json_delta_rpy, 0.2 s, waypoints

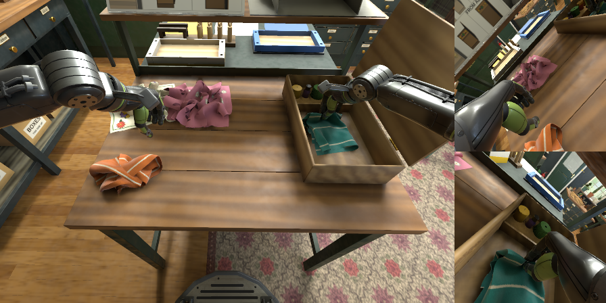R 640 -322 37, 1 0 -100, 100 -2 1, 0, tips 14 36 124, 20 50 125, 4 51 125, -13 51 122, -28 53 110. L 468 192 147, 1 0 -100, -96 27 -1, 29, tips 15 -25 124, 21 -69 125, 4 -69 125, -13 -69 122, -27 -71 109. Base. Head 0 52. Camera 99 13 521, 61 -1 -79, 0 -100 1

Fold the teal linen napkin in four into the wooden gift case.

{"right": {"position": {"x": 0.0, "y": 0.2, "z": -0.1}, "grip": 0.25, "thumb": {"thumb_x": 1.1, "thumb_y": -10.2, "thumb_z": 0.8}, "index": {"index_x": 1.0, "index_y": 17.6, "index_z": 0.7}, "middle": {"middle_x": -0.5, "middle_y": 16.4, "middle_z": 0.6}, "ring": {"ring_x": 0.4, "ring_y": 11.1, "ring_z": -0.5}, "little": {"little_x": 0.0, "little_y": 13.4, "little_z": -0.1}}, "left": {"thumb": {"thumb_x": -0.3, "thumb_y": 0.8, "thumb_z": 0.3}, "index": {"index_x": -0.4, "index_y": -0.8, "index_z": 0.9}, "middle": {"middle_x": -0.2, "middle_y": 0.5, "middle_z": 0.1}, "ring": {"ring_x": 0.5, "ring_y": 0.3, "ring_z": 0.1}, "little": {"little_x": 0.1, "little_y": -0.1, "little_z": 0.0}}, "base": {"forward": -0.1, "left": 0.0, "turn_left": 0.0}}
